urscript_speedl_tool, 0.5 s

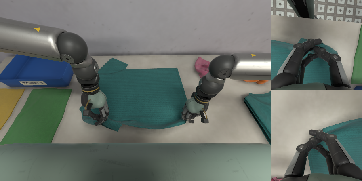R 278 564 186, 0 98 -22, -100 0 -1, 0, tips 0 7 141, 23 -11 141, 0 20 153, -23 -11 140. L -160 473 149, 0 90 -43, -100 -1 -1, 0, tips 0 -1 141, 23 4 142, 0 -16 149, -23 3 141. Base. Head 0 58. Camera 651, 0 85 53, 100 0 0

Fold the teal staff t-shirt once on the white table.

speedl(in_tool([-0.002, -0.005, 0.012, 0.00, 0.04, 0.00]), a=5) # right
rq_move(255) # right
set_thumb([0.000, 0.000, 0.000]) # right
set_index([0.000, 0.000, 0.000]) # right
set_middle([0.000, 0.000, 0.000]) # right
set_ring([0.000, 0.000, 0.000]) # right
speedl(in_tool([-0.007, 0.006, 0.023, 0.00, 0.00, 0.00]), a=5) # left
rq_move(255) # left
set_thumb([0.000, -0.002, 0.001]) # left
set_index([0.000, 0.002, 0.000]) # left
set_middle([0.000, 0.003, 0.000]) # left
set_ring([0.000, 0.000, 0.000]) # left
set_base([0.000, 0.000, 0.000])
set_head([0.00, 0.00])
